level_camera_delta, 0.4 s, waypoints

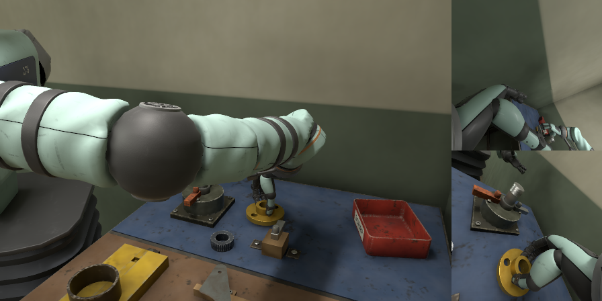R 70 366 614, 0 100 0, -27 0 96, 30, tips 13 17 104, 21 60 105, 4 60 105. L -297 290 846, 68 -31 -67, -73 -24 -63, 81, tips 13 10 103, 18 -89 104, 3 -90 105. Camera 394, -1 37 93, 100 3 0

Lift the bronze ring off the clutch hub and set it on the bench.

R499505501500500500502t500499500i500501500m500501500 L500500500500500500500t500500500i500500500m500500500
